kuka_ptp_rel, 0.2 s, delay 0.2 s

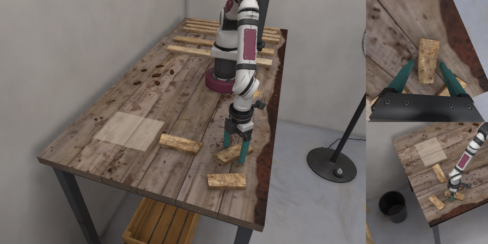R joints -17 50 91 -12 44 47, 430 127 17, 0 0 -100, 67 74 0, 70. Camera 1048 169 624, -73 -26 -63, -33 94 0

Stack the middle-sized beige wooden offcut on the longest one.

PTP_REL {A1 0.03, A2 0.06, A3 -0.07, A4 -0.01, A5 0.12, A6 -0.05}
GRIP(33.7)
